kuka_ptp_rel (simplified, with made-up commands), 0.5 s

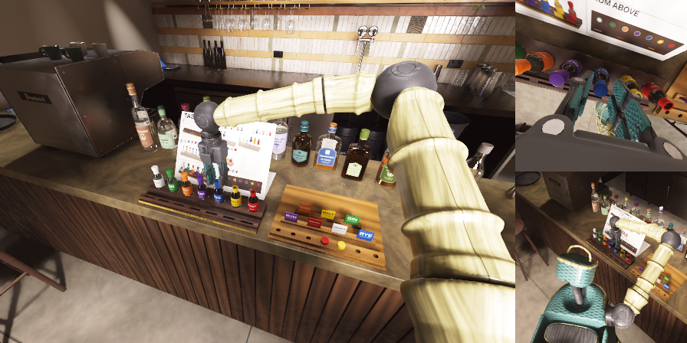R joints 114 29 64 96 110 75 -85, 769 -54 133, 0 0 -100, -57 -82 0, 36. Torso joints 673. Base. Head -16 36. Camera 135 -24 616, 78 -22 -59, -27 -96 0

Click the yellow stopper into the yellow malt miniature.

PTP_REL {A1 4.16, A2 7.81, A3 -0.67, A4 9.11, A5 -0.23, A6 1.31, A7 1.09}
GRIP(39.5)
